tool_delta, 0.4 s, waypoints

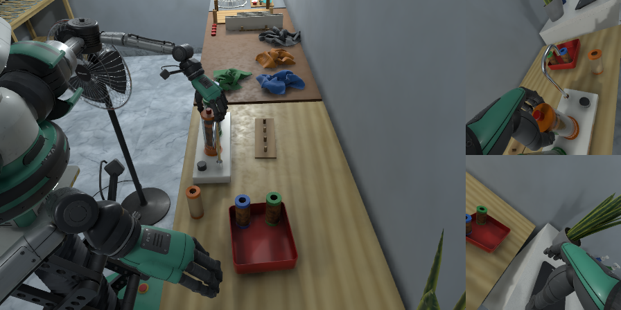R -111 502 270, 0 100 0, 100 0 0, 96, tips 15 -12 123, 21 106 124, 4 106 125, -13 107 122, -28 104 102. L -107 620 900, -1 100 1, -78 -1 63, 51, tips 14 -14 124, 21 -80 125, 4 -79 125, -13 -74 122, -28 -76 109. Base. Camera 806, -3 66 75, 100 4 0

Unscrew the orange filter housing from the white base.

R500501500t500500500 L502499501500500418484t506457487i500524495m501512497r500500500l500500500 B500500500
